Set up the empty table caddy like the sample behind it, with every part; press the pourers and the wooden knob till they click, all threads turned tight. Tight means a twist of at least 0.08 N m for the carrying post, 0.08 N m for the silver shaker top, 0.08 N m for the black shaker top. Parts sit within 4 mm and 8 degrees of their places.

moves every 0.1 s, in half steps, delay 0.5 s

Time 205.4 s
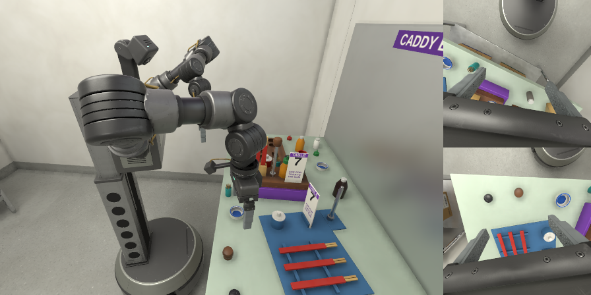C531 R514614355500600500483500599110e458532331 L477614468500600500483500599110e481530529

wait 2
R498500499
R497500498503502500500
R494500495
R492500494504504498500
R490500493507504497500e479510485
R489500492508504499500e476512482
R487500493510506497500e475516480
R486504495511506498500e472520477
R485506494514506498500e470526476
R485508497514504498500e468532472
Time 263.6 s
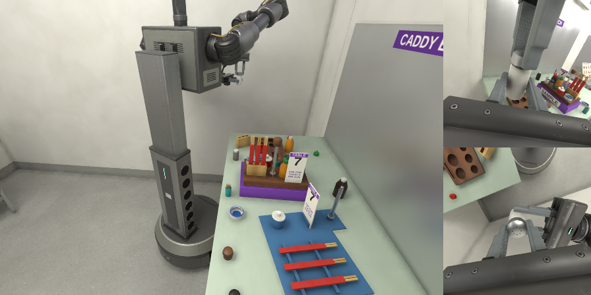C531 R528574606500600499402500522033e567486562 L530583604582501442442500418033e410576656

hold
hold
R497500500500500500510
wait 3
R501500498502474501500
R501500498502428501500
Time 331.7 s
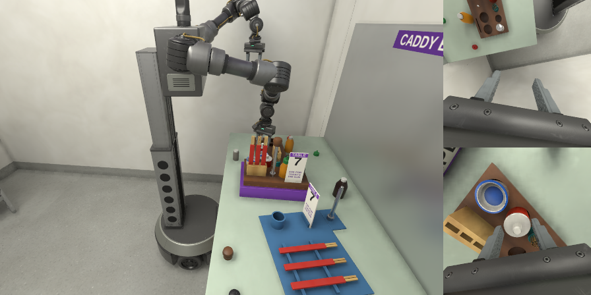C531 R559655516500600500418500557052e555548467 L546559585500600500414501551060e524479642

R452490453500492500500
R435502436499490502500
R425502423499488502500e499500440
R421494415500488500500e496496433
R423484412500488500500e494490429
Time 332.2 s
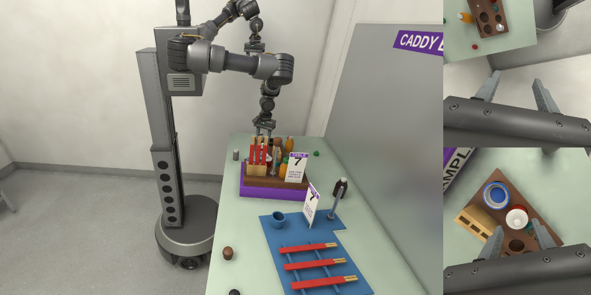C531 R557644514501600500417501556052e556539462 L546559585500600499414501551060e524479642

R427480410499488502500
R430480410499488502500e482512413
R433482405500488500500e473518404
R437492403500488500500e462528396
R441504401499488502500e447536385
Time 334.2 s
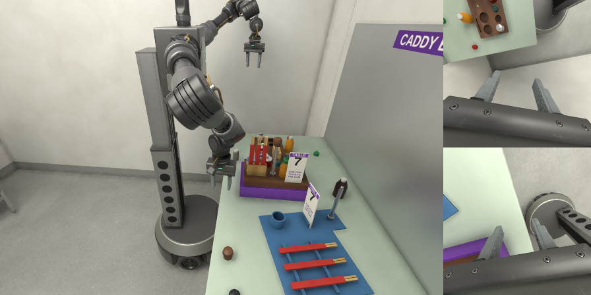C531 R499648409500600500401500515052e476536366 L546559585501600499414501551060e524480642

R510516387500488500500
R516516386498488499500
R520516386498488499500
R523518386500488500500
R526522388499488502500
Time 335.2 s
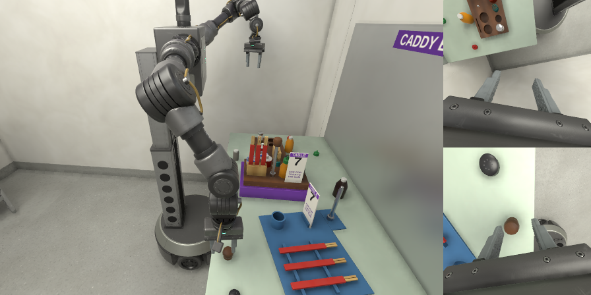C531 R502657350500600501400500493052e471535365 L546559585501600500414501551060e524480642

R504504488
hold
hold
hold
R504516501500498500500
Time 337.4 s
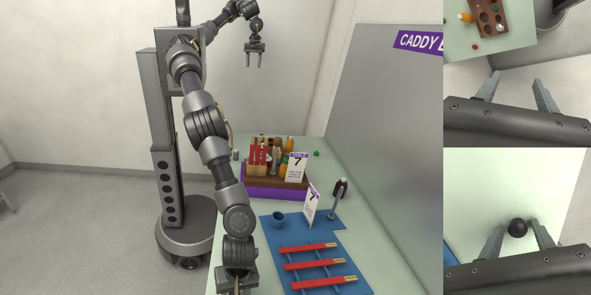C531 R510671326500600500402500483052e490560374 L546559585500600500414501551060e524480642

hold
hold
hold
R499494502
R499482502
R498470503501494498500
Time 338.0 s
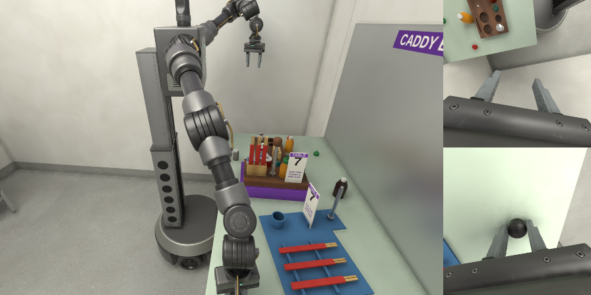C531 R510671326500600500402500483033e490560374 L546559585501600500414501551060e524480642

R494462508501486498500
R488466521500478500500
R480478535502474501500
R470486548502470501500
R464486560500466500500
R462484569500464500500
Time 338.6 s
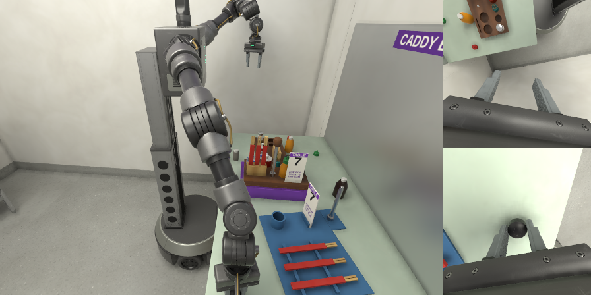C531 R510666326501600500402501479033e487552371 L546559585500600500414501551060e524480642

R462478573502462501500
R462478576503460500500
R464486577501460498500
R465492579500462500500
R466494581502462501500
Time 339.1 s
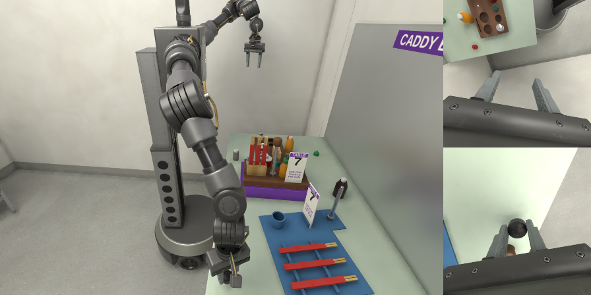C531 R504661336500600499410500456033e478541366 L546559585500600500414501551060e524480642

R469496581502462501500
R473496582502460501500
R473496584500460500500
R476496584500462500500
R481496585502462501500
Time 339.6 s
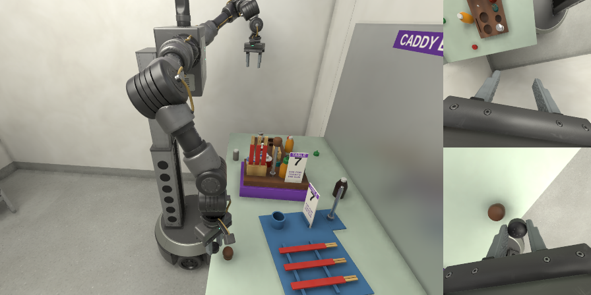C531 R493657359500600499435500424033e464531364 L546559585500600500414501551060e524480642

R482496586502460501500
R486496584500460500500
R488496585500462500500
R493496589503462500500
R496496588502460501500
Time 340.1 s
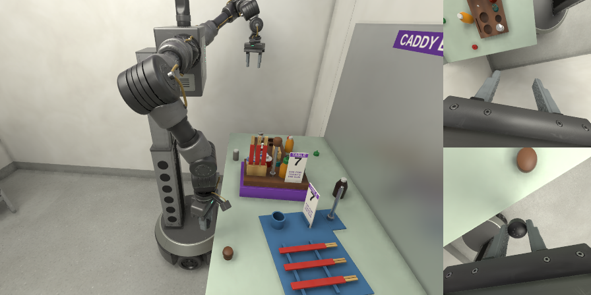C531 R486656379500600499463499407033e462530364 L546559585500600500414501551060e524479642

R499496586500462500500
R502496586500462500500e559546513
R505496585502460501500e574550521
R509496586502460501500
R511496587500462500500
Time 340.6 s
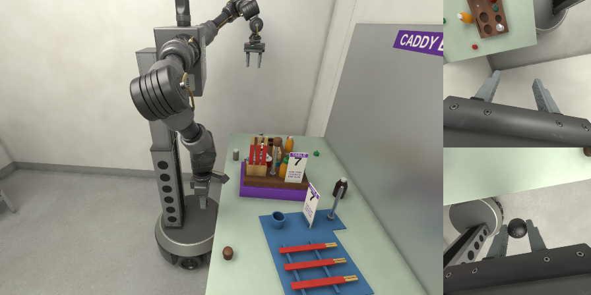C531 R483654403500600500500500400033e468535364 L546559585501600500414501551060e524479642

R514496587500462500500
R518498585499462502500
R522498585499460502500e654568621
R526496583500460500500
R527496582500462500500
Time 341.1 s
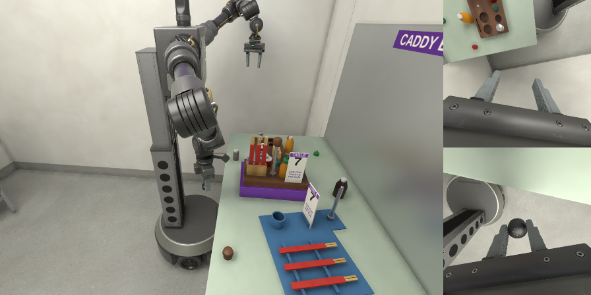C531 R484653429500600500540500408033e491552372 L546559585501600500414501551060e524479642

R530496578497462500500
R531496579497460500500e604500667
R536496580500460500500e574484640
R537496579500460500500e549482610
R538496577500460500500
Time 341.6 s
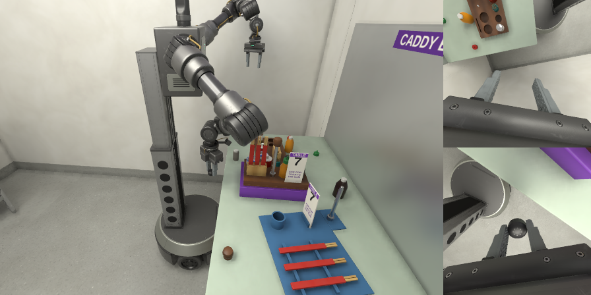C531 R489652450500600501568501427033e521566395 L546559585501600500414501551060e524479642

R542496575500462500500
R543496573502462501500
R545496574502460501500
R547498571500462500500
R547500568501464498500
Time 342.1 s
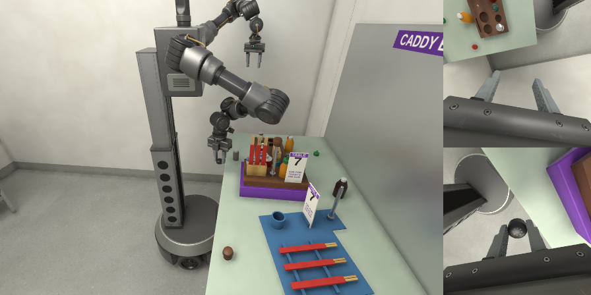C531 R500651473500600500592500460033e547565439 L546559585501600500414501551060e524479642

R543502560501466498500
R535506547500472500500
R525508533500480500500
R518508523503486500500
R511504513503492500500
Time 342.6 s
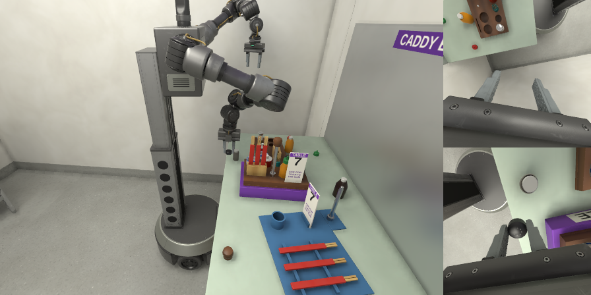C531 R511650491500600500600500492033e551560450 L546559585501600500414501551060e524479642

R505502504
hold
R500500500
hold
R499502502
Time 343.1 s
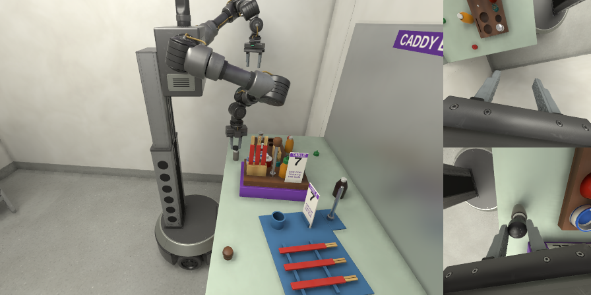C531 R520652504500600500599500517033e552559457 L546559585501600500414501551060e524479642

R499506502
R500510503
R500512503
R500512500
R500510500
R500506500
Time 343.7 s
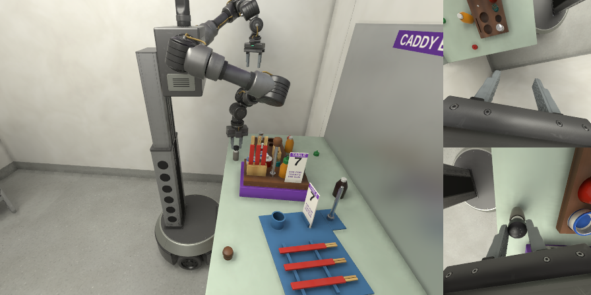C531 R520653504500600500599500517033e551559457 L546559585500600500414501551060e524480642

R500500500
hold
hold
hold
hold
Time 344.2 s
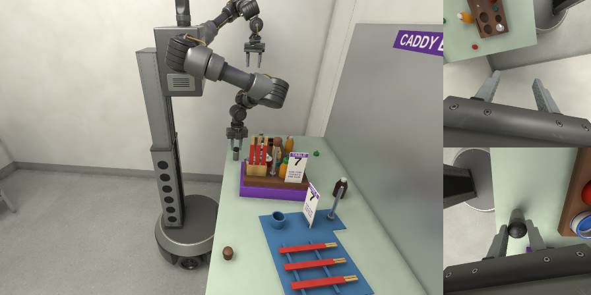C531 R520655504500600500599500517033e551561457 L546559585501600500414501551060e524479642

hold
R500504500
R500508500500508500500
R500508500500546500500
R500510500499588502500
R501510498499608502500
R501510498500616500500e499502502
R501510498498616499500e501498506
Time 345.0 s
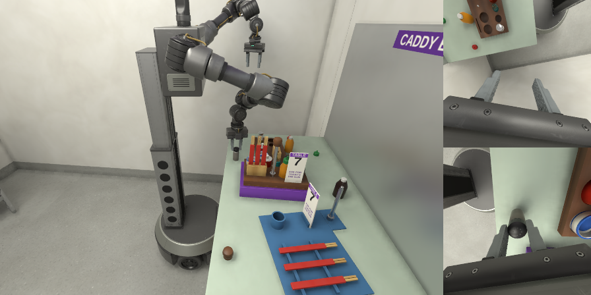C531 R520655504500600500599500516033e551561457 L546559585501600500414501551060e524479642

R500510497498614499500e494514498
R500510497500614500500e497506500
R500510497500616500500e500500503
R500510497500614500500e495510496
R498510499500614500500e494514495
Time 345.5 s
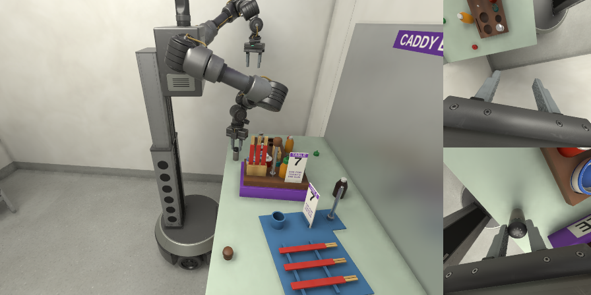C531 R520655504500600500583500445033e550563456 L546559585501600500414501551060e524480642

R498510499500616500500e499504502
R498510499499614502500e497506500
R498510499499614502500e494514495
R497510498500614500500e497504500
R497510498500614500500e497504500
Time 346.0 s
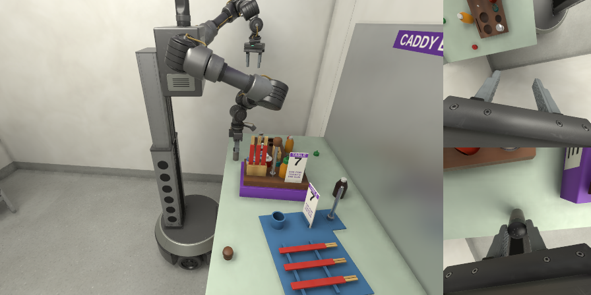C531 R521655504501600500492500400033e550563456 L546559585501600500414501551060e524480642

R497510500499614502500e494516495
R497510500499616502500e497508500
R497510500500614500500e499500504
R497510500500614500500
R497508500499606502500
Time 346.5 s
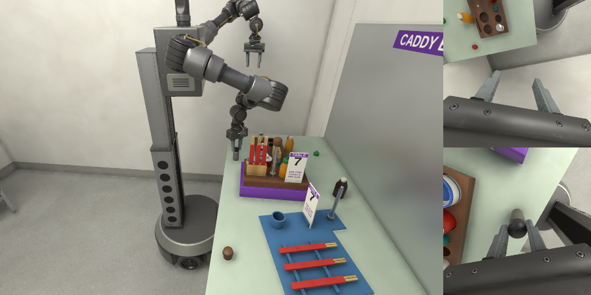C531 R520655504500600500409500459033e550563456 L546559585501600500414501551060e524480642

R499504502499568502500
R500500500
R500500500500504500500
hold
hold
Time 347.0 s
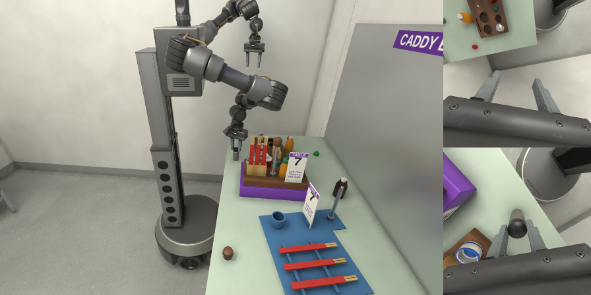C531 R520655504500600500419500559033e550564456 L546559585501600500414501551060e524479642

hold
R500480500e513472509
R500464500500498500500e522448521
R500464500500486500500e518454516
R500470500500470500500e513468507 L500502497
R507464500502446501500e512462504 L502504484490496500500e496502505
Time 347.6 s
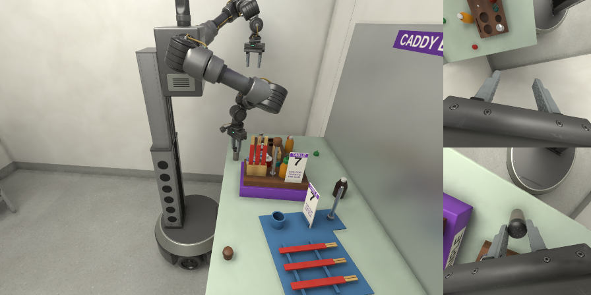C531 R520655504500600500440500580033e549565455 L546559585501600500414501551060e524479642

R513456499502426501500 L506510465480492500500e497514518
R520452500500416500500 L511520444467490501500e503540530
R526450502500412500500 L514530429454486502500e506564539
R528448503500406500500 L517534418446482503500
R528448503500406500500 L518534414444482506500
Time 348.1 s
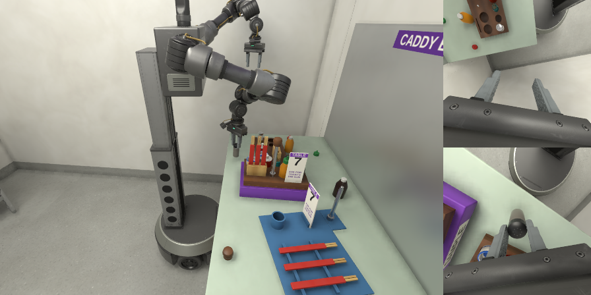C531 R520647504500600500428500569033e553554458 L546559584500600499414501550060e524480642

R530448502500406500500 L517534408443482508500
R530448499500406500500 L518532407441482509500
R530448499500406500500 L517530408440484511500
R530450499502408501500e501442488 L518528414442486512500e506608512
R529448501502406501500 L519530415441488514500e510610500
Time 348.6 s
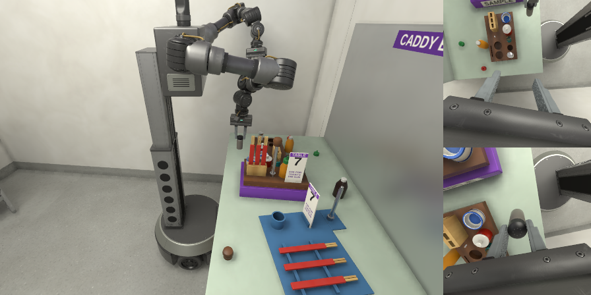C531 R525635504500600500400500503033e556542457 L549565569501594467409514538060e526491649

R529448501501406498500 L517530416442488515500e511618488
R529448501501406498500 L517528416441490517500
R527448500500406500500 L515526417441492517500
R530448499502406501500 L517524426447494516500
R529450501502406501500e492450487 L513524438453496513500
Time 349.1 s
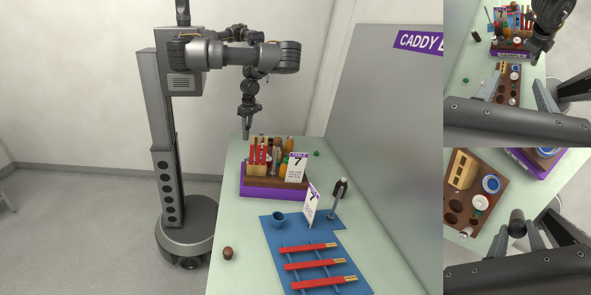C531 R534619504499600500441499419033e557523454 L554575542500561421402517513060e530525654

R529448501500406500500e491446491 L508518454466498510500
R529448501500406500500e489450495 L504514471477498508500
R527450500500406500500e488454489 L501508488488500503500
R529448501501406498500e486454492 L500502497
R529448501501406498500e485454494
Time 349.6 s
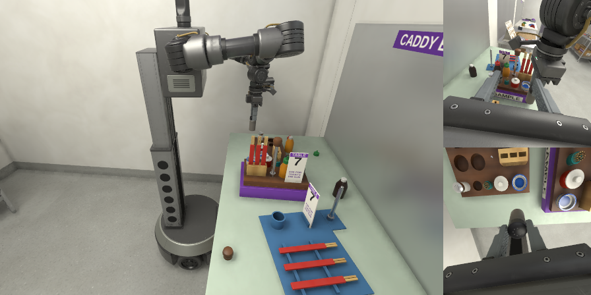C531 R542605504499600500525500403033e555510450 L559582521501515401400504500060e532557644

R529448501500406500500e484454495
R529448501500406500500e484456495
R529448501502408501500e482458497
R526452502500414500500
R522458501500422500500
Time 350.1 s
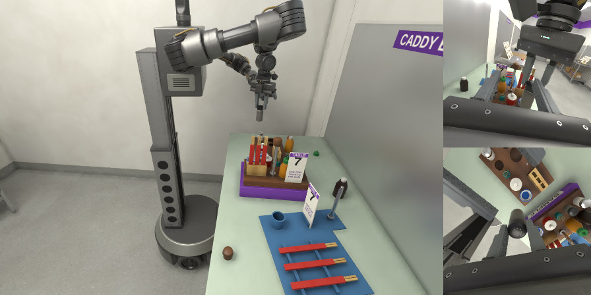C531 R550591505500600500591500458033e552496448 L560584516501500400400500499060e531564640

R517468500500442500500
R513480499500462500500 L500500497
R506492499500480500500 L500500483
L500500466
L500500453
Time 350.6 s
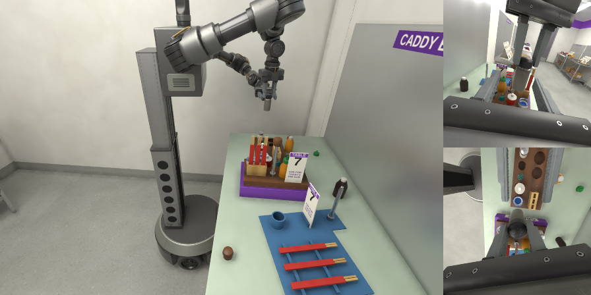C531 R557577505500600500592500540033e547485448 L560584515501500400400500499060e531564640

L500500448
L501500454
L500500466
R499498502
L500500497
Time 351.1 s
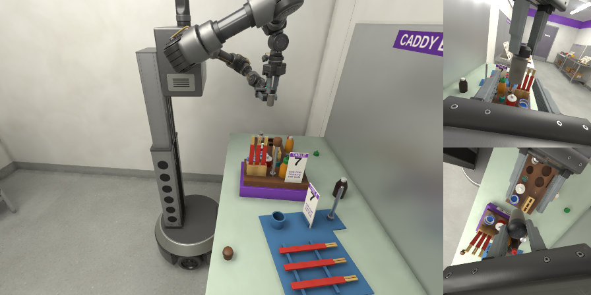C531 R560574505500600500579500561033e546483448 L560584511501500400400500499060e534566635

hold
hold
hold
L498500499500500500466
hold
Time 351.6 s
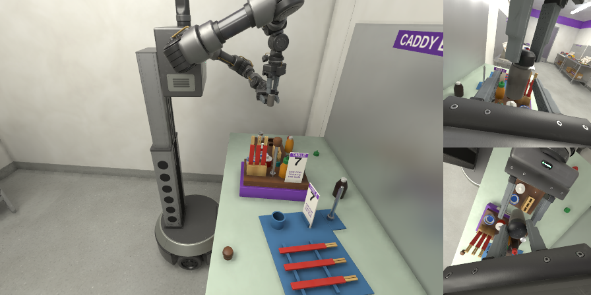C531 R560574505500600500579500561033e546483448 L560584502501500400400500499060e536567629

hold
hold
hold
hold
R500500500500508500500
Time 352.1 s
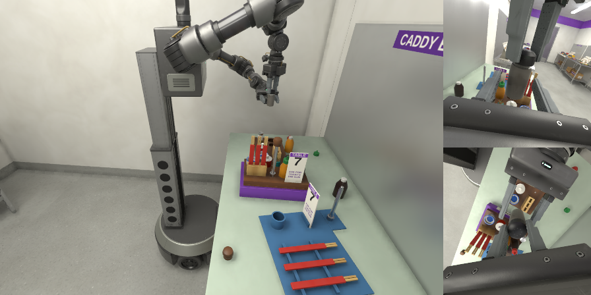C531 R560574505500600500579500561033e546483448 L560584502501500400400500499043e536568629

R500500500500546500500 L500500500500500500504
R502500501500586500500
R503500500500606500500e505510496
R501500498500610500500e497492500
R501500498500610500500
R498498499500610500500e500502500
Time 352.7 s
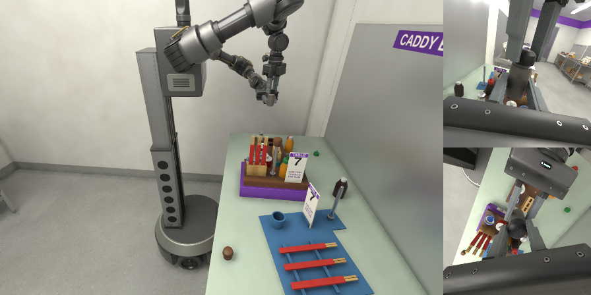C531 R560574505500600500583500556033e547484448 L560584502501500400400500499033e536568629

R500500500500610500500
R501500498500608500500e497494500
R501500498500610500500
R500498497500612500500e500502500
R498500499500610500500e501504498
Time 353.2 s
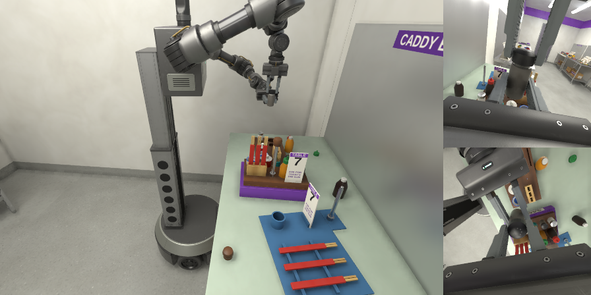C531 R560574505500600500592500461033e547485447 L560584502501500400400500499033e537567629

R498500499500610500500e496492499
R498500499502610501500
R498498499502612501500e502506497
R498498499502610501500e501504498
R498500499502610501500e496492502
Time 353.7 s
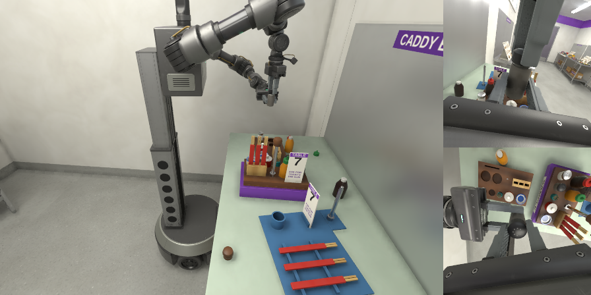C531 R560574505500600500513500401033e547485447 L560584502501501400400500499033e537567629

R498500499502610501500
R497498500500610500500
R497500500500610500500e502506501
R497500500500610500500e494488505
R497500500500610500500
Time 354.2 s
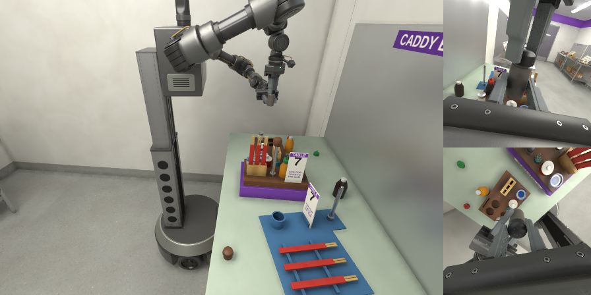C531 R560574504500600500428500430033e547485447 L560584502501501400400500499033e537567629

R497498500500610500500e503506500
R499500502500610500500
R500500500500602500500
R500500500500562500500
R500500500500522500500
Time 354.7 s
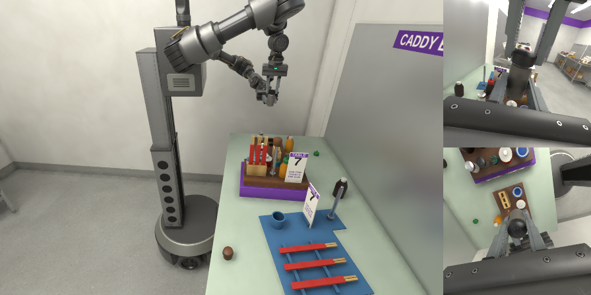C531 R560574504500600500407500536033e547485447 L560584502501500400400500499033e536567629

hold
R499498502500500500500
R500500500500500500510
R500500500
hold
